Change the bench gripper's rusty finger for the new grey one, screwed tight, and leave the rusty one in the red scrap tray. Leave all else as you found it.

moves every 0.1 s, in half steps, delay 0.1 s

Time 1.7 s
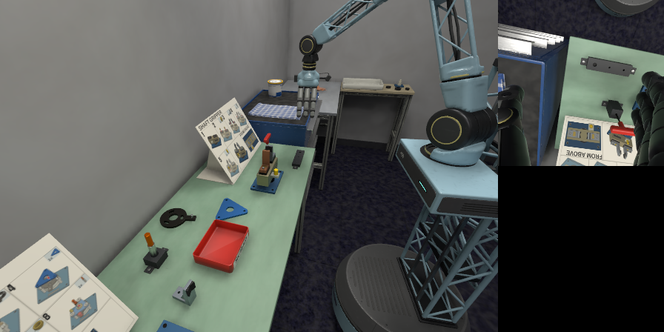C531 R565598546500600500481500402152t500408676i530590678m500590678r470590678e645469487

hold
R494502496500506500500t500503500i500497500m500497500r500497500
R484506492500518500500t500507500i500493500m500493500r500493500
R463514483499536503500t500510500i500490500m500490500r500490500
R442520474499556503500t500510499i500490499m500490499r500490499
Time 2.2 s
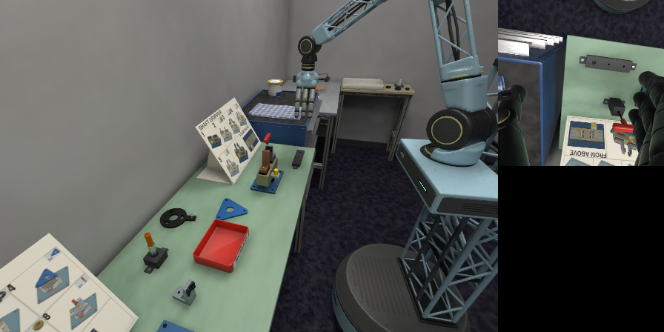C531 R562600545499600499469499405144t500415677i530582679m500582679r470582679e642470487

R428524467500570504500t500509499i500490499m500490499r500490499
R420526463500574504500t500507500i500490500m500490500r500490500
R421528461500574504500t500506500i500490500m500490500r500490500
R422526463500574504500t500507500i500490500m500490500r500490500
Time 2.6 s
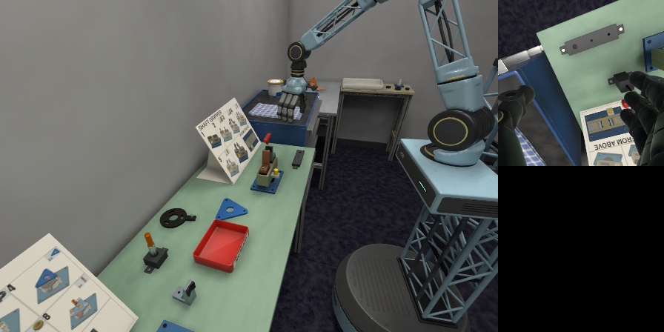C531 R546605538497600500426498433122t500424676i530569678m500569678r470569678e631473487

R424526462500574506500t500507500i500489500m500489500r500489500
R425524464502572506500t500508499i500489500m500489500r500489500
R425526464502572506500t500509499i500489500m500489500r500489500
R422526463502572506500t500509500i500489500m500489500r500489500
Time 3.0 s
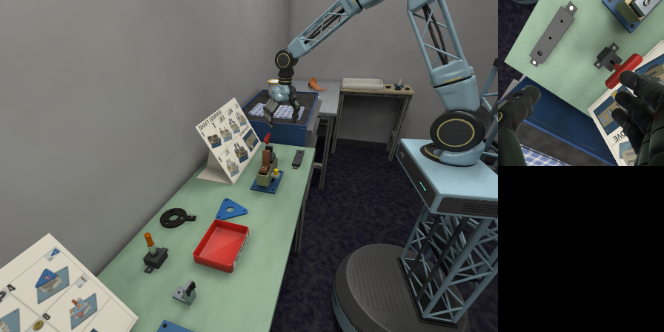C531 R530611530495600503402496480099t500434676i530556678m500556678r470556678e619476483

R424526462504572505500t500509500i500489500m500489500r500489500
R432522465503566503500t500510500i500489500m500489500r500489500
R448518474503550503500t500511500i500489500m500489500r500489500
R469510487501532502500t500510500i500488500m500488500r500488500
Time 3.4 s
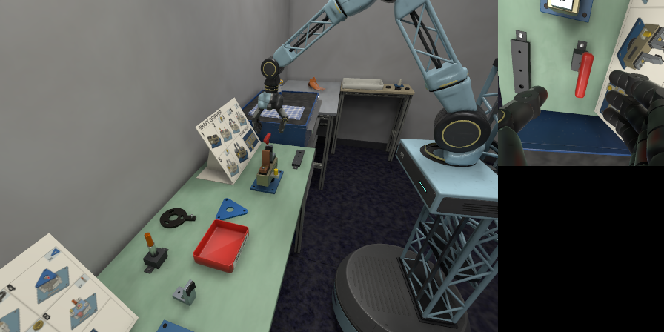C531 R517615524495600507403494523078t500443676i530544678m500544678r470544678e608480478

R487504495501514502500t500510500i500488500m500488500r500488500
R497500499t500511500i500495500m500495500r500495500
Rt500511500i500495500m500495500r500495500
Rt500512500
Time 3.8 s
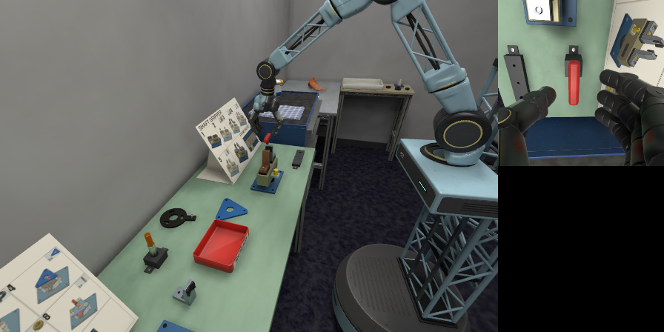C531 R515616522495600508406493532053t500456676i530533678m500533678r470533678e604481476

Rt500504500i500499500m500499500r500499500
Rt500507498i500495499m500495499r500495499
Rt500502500i500499500m500499500r500499500
R502504499t500504500i500497500m500497500r500497500
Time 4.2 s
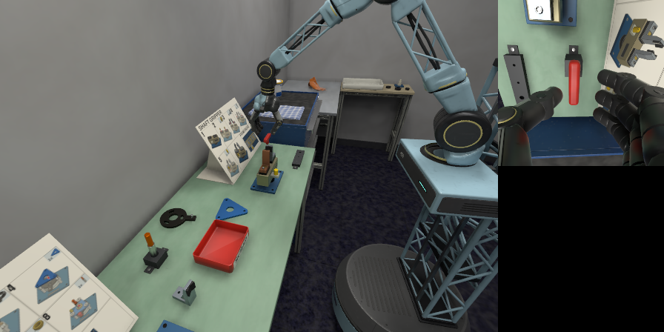C531 R515616522495600508405493532042t500464675i530529678m500529678r470529678e604481476

R503510497t500506501i500496501m500496501r500496501
R504520494t500504500i500496500m500496500r500496500
R505530491502500499500t500505500i500497500m500497500
R508534493t500505500
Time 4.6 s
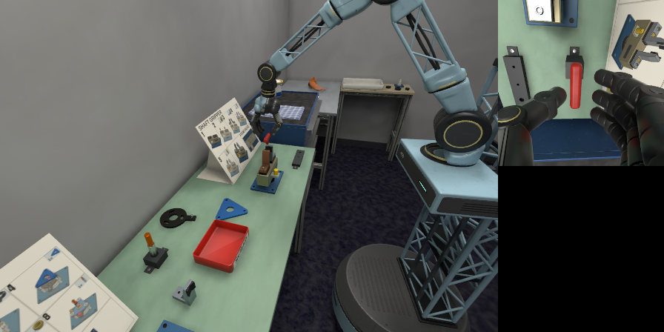C531 R515619522495600508405493532035t500468676i530526678m500526678r470526678e604482476

R504526494t500505500
R501514497t500504499i500497499m500497499r500497499
R500506500t500501500i500499500m500499500r500499500
R500502500t500501500i500501500m500501500
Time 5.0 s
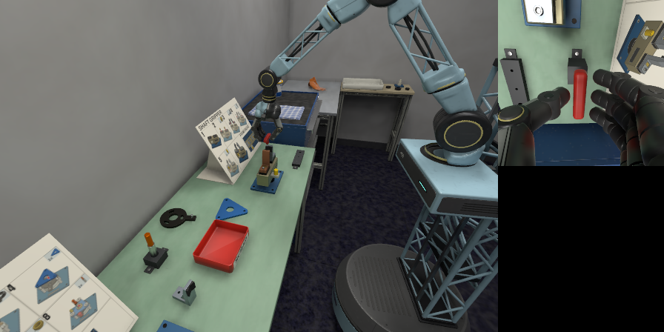C531 R516624521496600508405493532028t500473675i530524678m500524678r470524677e602483476

Ri500501500m500501500
Ri500501500m500501500
Rt500502500i500497500m500497500r500497500
Rt500504500i500496500m500496500r500496500
Rt500504500i500496500m500496500r500496500
Rt500504500i500496500m500496500r500496500
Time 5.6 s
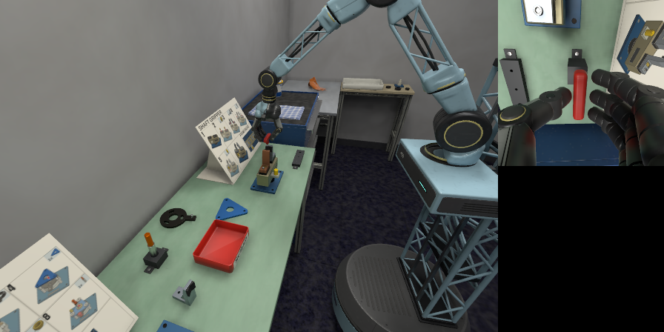C531 R516624521496600508405493532022t500476676i530521678m500521678r470521678e602483476

Rt500504500i500496500m500496500r500496500
Rt500504500i500496500m500496500r500496500
Rt500504500i500496500m500496500r500495500
Rt500500501i500501500m500501500r500500501
Rt500508497i500497499m500497499r500497499
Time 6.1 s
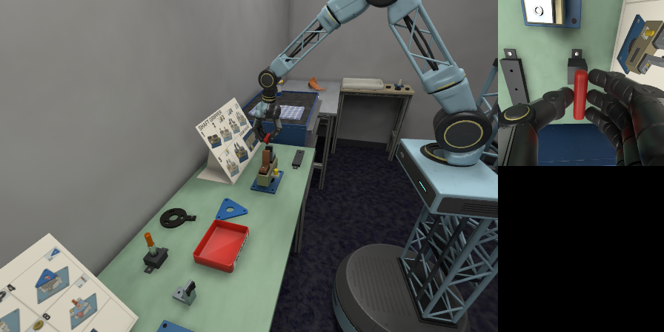C531 R516624521496600509405493532015t500479676i530517678m500517678r470517678e602483476

Rt500517493i500492497m500492497r500492497
Rt500523489i500487495m500488495r500488495
hold
R500496500t500522490i500487495m500487495r500487495
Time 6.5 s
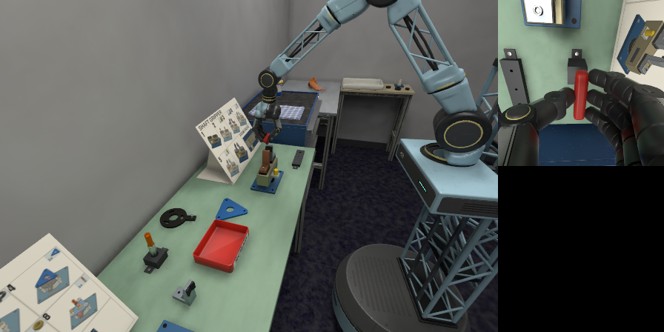C531 R516624521496600508405493532012t500481675i530517678m500517677r470516678e602483476

R500490500
R500476500
R500458500
R500442500
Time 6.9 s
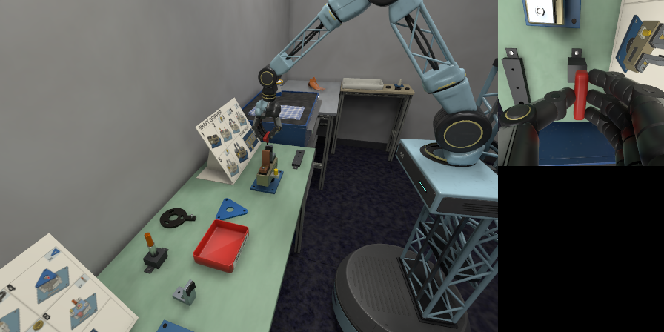C531 R516621521496600509405493532012t500481675i530517678m500517677r470516678e603482476

R500432500
R500434500
R502450499
R500470500
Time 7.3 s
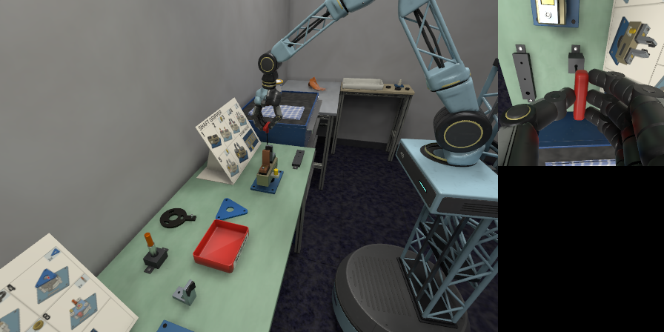C531 R516607521495600509405493532012t500481675i530517678m500517677r470516678e609477472

hold
R500496500
hold
hold
R499492492500506500500
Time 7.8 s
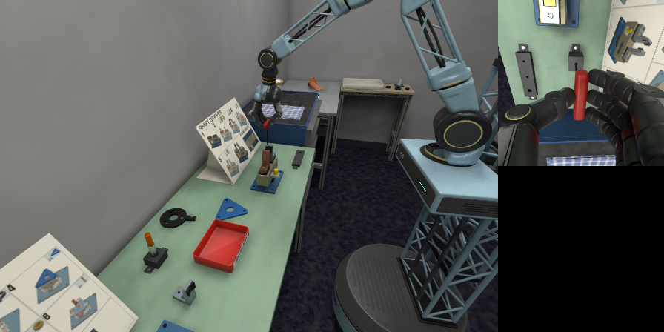C531 R516605521496600509405493532012t500481675i530517678m500517677r470516678e609477472

R497482482500516500500
R496466463500530500500
R494452448500542500500
R491438437500554500500
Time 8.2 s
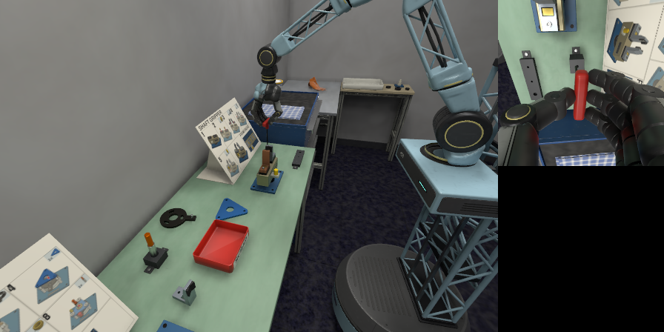C531 R515600516497600509411493546012t500481675i530517678m500517677r470516678e611475466

R490430428498560501500
R489426425498564501500
R491428424500564500500
R489434420499564498500
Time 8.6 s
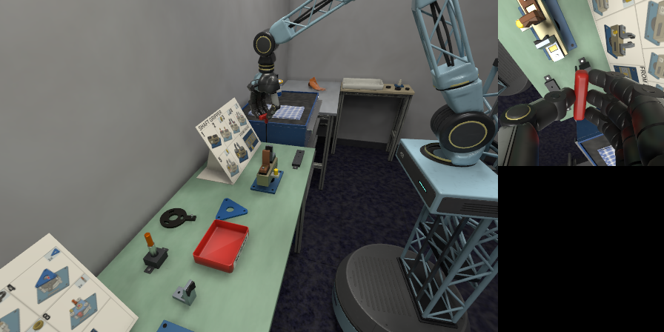C531 R514586501500600509439493579012t500481675i530517678m500517677r470516678e614471456

R490444418499564498500
R488458412499564498500
R488474408500562500500
R488496408500562500500
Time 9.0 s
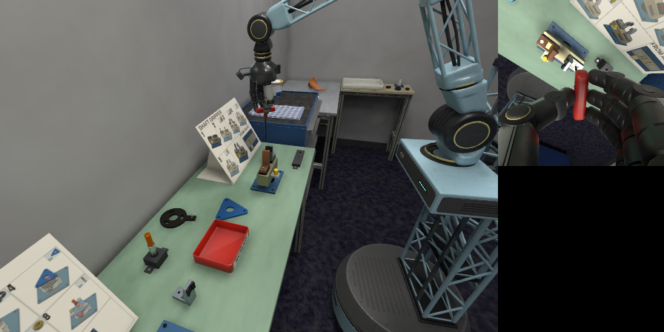C531 R512575483505600508481493598012t500481675i530517678m500517677r470516678e614470447

R488518412498564501500
R489540425498564501500
R491552441500564500500e475512482
R494558459500564500500
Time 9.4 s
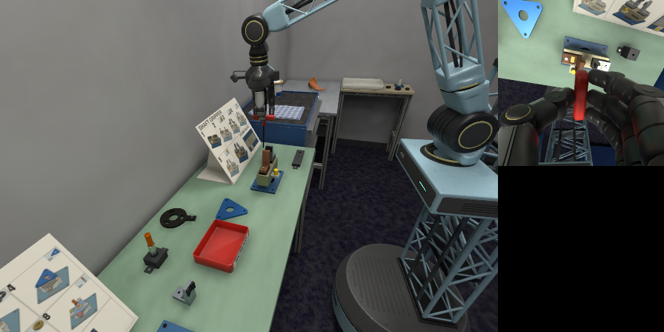C531 R510580466507600506526493596012t500481675i530517678m500517677r470516678e611472441

R496556476498562501500
R498548490498558501500
R501540497498550501500
R501528502500536500500
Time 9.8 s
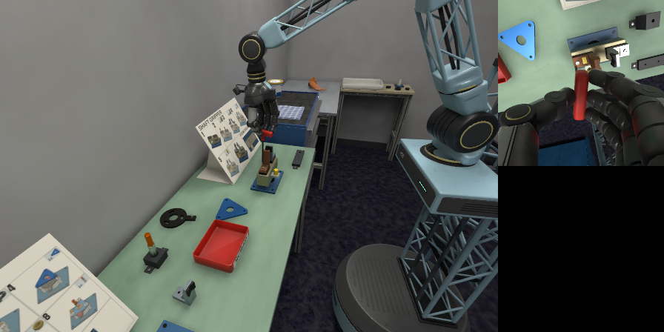C531 R509590461509600502561493579012t500481675i530517678m500517677r470516678e606474439

R501518502500522500500
R500508500500510500500
hold
hold
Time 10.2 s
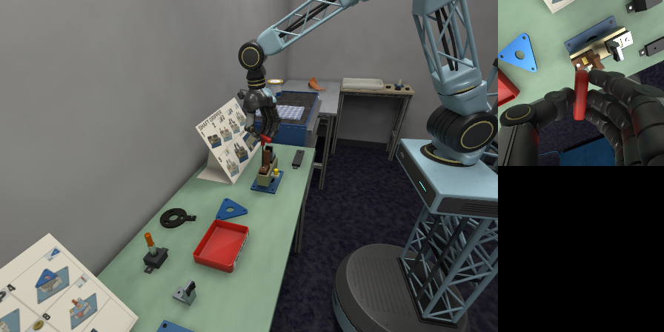C531 R509595462509600500575493566012t500481675i530517678m500517677r470516678e604475439

hold
R503502503
R507504506
R507504506
R504504505
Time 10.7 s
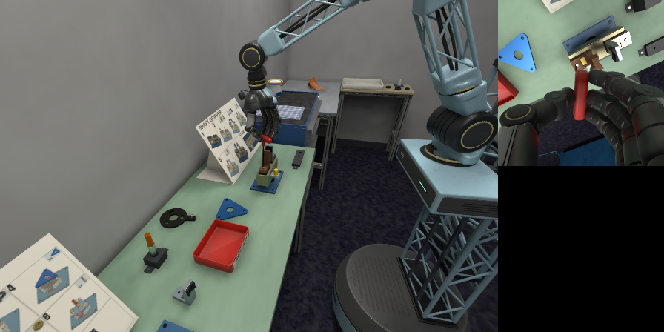C531 R510595462509600500575493566012t500481675i530517678m500517677r470516678e605475439

R502504504
R501504502
R500506500
R500508500
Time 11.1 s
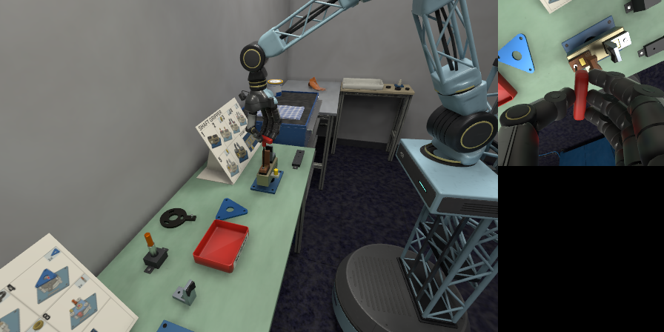C531 R510596463509600500575493566012t500481675i530517678m500517677r470516678e604475439

R500506500
R500502500
hold
Rm500488496r500486494
R500500500500498500500
R500500500500480500500
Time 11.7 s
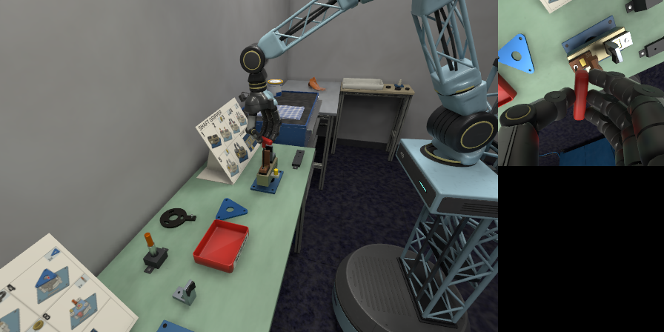C531 R510597463509600500574493566012t500481675i530517678m500517678r470516678e604475439

R500502500500454500500
R500502500500428500500
R500502500500410500500
R497502499500402500500
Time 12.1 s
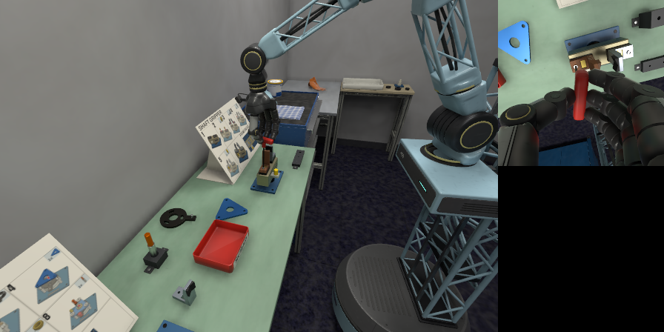C531 R510597463508600504545493589012t500481675i530517678m500517678r470516678e605474441

R500502500500402500500
R499502498500402500500
R499502498503404501500
R499502498503404501500
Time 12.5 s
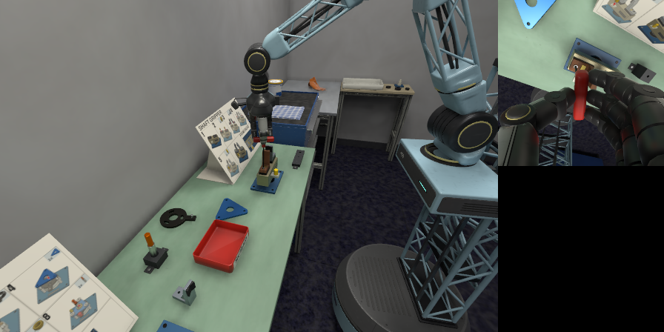C531 R509597463504600508476493597012t500481675i530517678m500517678r470516678e608473444

R502502499500406500500
R501502502500408500500
R502502499500410500500
R502502499502410499500
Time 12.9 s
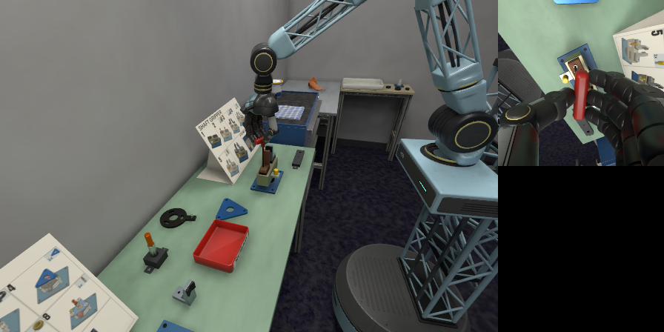C531 R509597462498600509426492567012t500481675i530517678m500517678r470516678e611471448

R502502499502412499500
R503502501500414500500
R503502501500414500500
R501502502500414500500e511500537
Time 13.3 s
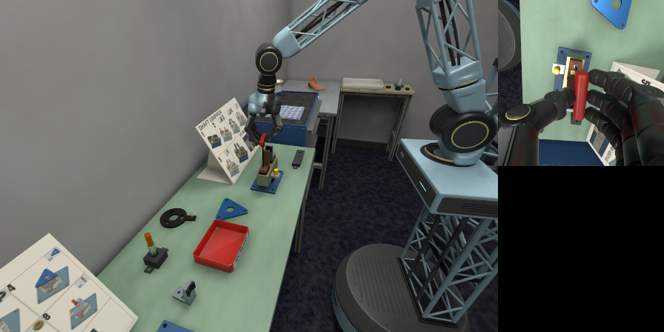C531 R509597462492600506400492501012t500481675i530517677m500517678r470516678e615470454

R501502502502414499500
R501502502502416499500
R503504501500416500500
R501504502500416500500
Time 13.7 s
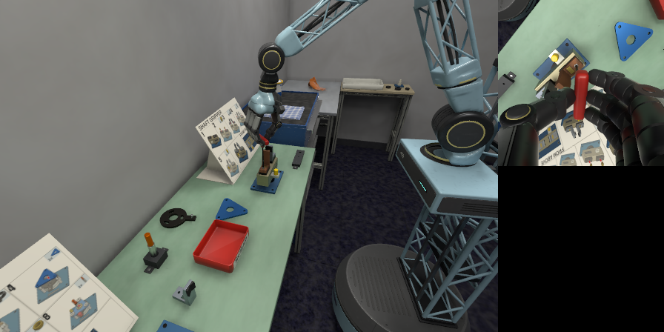C531 R510597462491600501414492450012t500481675i530517677m500516678r470516678e617470459

R502502504501414502500
R501504502501414502500
R501504502502416499500
R502504504502414499500
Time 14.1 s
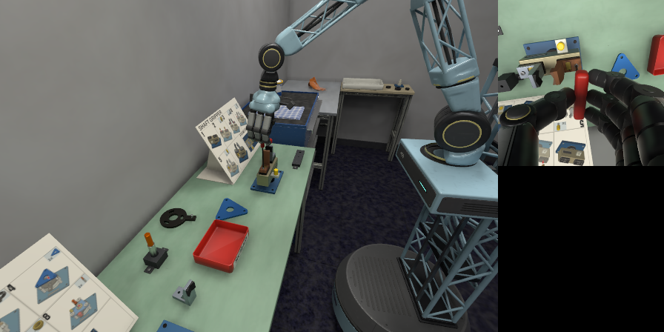C531 R510597462491599495466492406012t500481675i530517677m500516678r470516678e617472468

R499504503500412500500
R500504504500410500500
R499504503500408500500e489524552
R499504503500406500500
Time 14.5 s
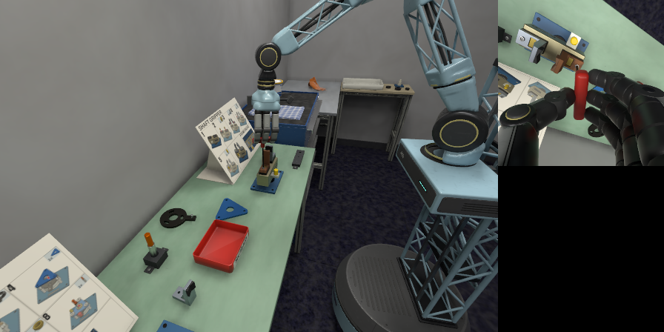C531 R510597462495600491521492403012t500481675i530517677m500516678r470516678e616474475

R499504503500402500500
R499504503502400499500
R498504501502400499500
R498504501500400500500
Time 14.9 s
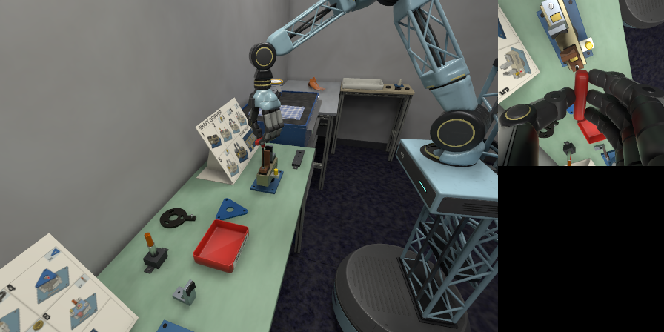C531 R510597462503600491584493447012t500481675i530517677m500516678r470516678e612481487

R498504501500412500500
R498506501500430500500e485528538
R500506500502458499500
Re495514519
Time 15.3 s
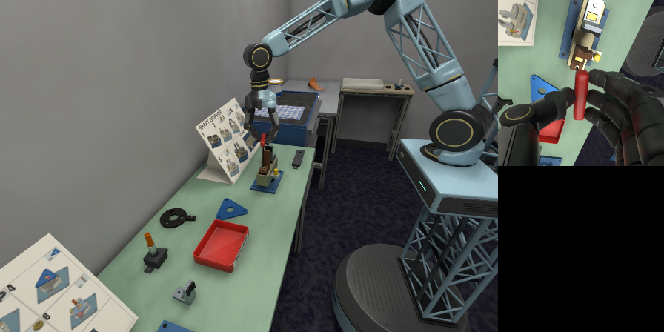C531 R510597463507600494600493502012t500481675i530517677m500516678r470516677e610486494

R499504498500498500500
R500504500
hold
R502498499500508500500
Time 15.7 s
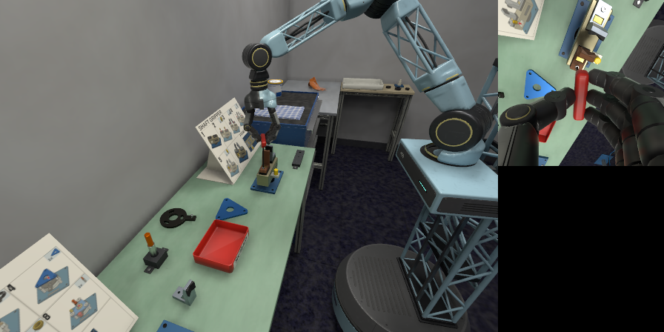C531 R510597463507600494600493505012t500481675i530517678m500516678r470516677e610487495

R500488500500516500500
R500486500500530500500
R503490501500544500500
R503498501499566498500
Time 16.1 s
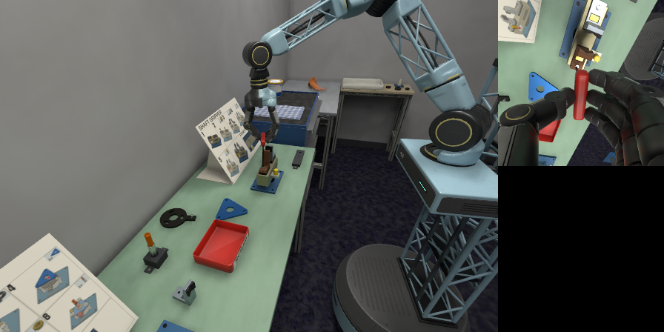C531 R510595463506600493599493490012t500481675i530517678m500516678r470516677e611485493

R502500499500588500500
R502500499500600500500
R502498499498600501500
R502498499498598501500
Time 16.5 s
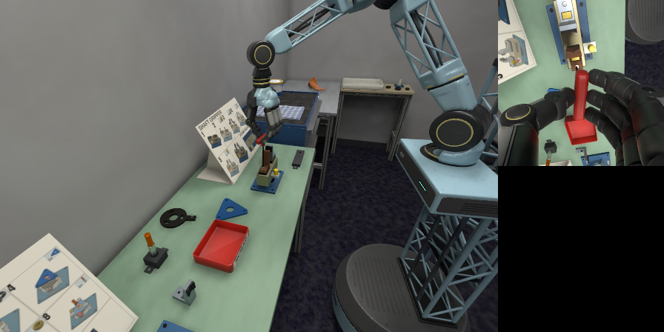C531 R510595462502600491580493441012t500481675i530517678m500516678r470516677e614480487

R502498499500596500500
R501496497500594500500
R502498499500592500500
R502500499500592500500
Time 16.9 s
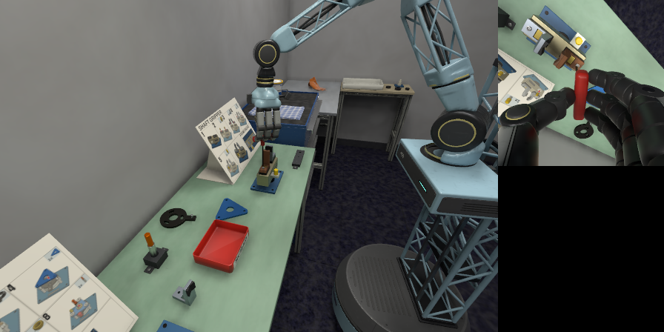C531 R510595462495600492515492401012t500481675i530517678m500516678r470516677e618474475

R501498497500590500500
R501498497500588500500
R500500500500586500500
R500500500500584500500
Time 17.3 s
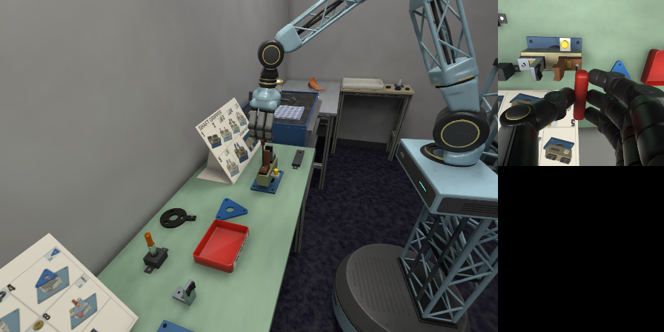C531 R510595462492600495459492409012t500481675i530517678m500516678r470516677e618471468

R499498498500584500500
R498498496500584500500
R499498498500584500500
R499500498500582500500
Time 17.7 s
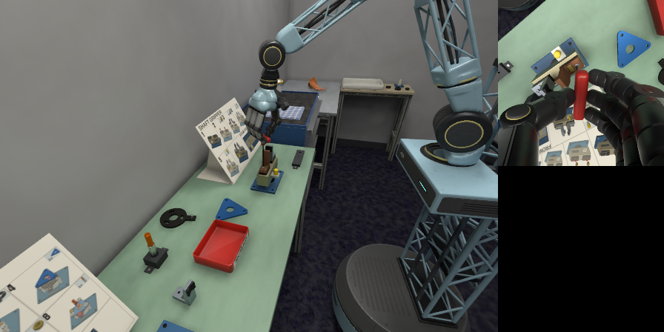C531 R510595462491600502411493456012t500481675i530517678m500516678r470516677e618470459

R500500500500582500500
R497500499500584500500
R497498499500584500500
R498498501500586500500
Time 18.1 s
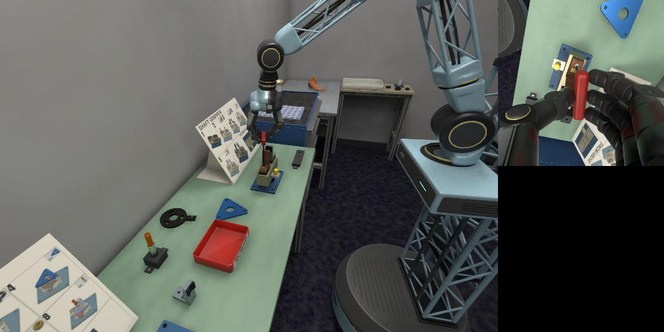C531 R510595462494600506401493514012t500481675i530517678m500516678r470516677e615470453

R498500501500586500500
R498500501500588500500
R498500501500590500500
R501500502500590500500
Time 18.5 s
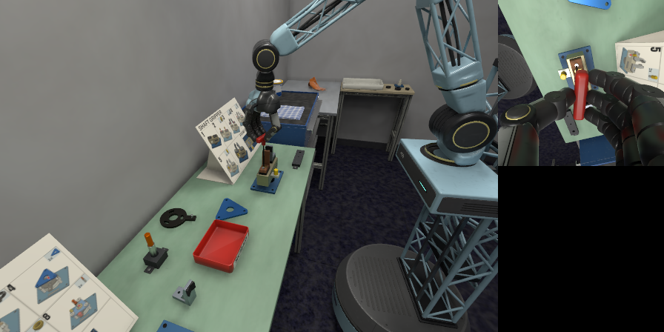C531 R509595462499600509429493570012t500481675i530517678m500516678r470516677e612471448

R501500502500592500500
R498500501500594500500e482510488
R498498501500596500500
R501500502500598500500
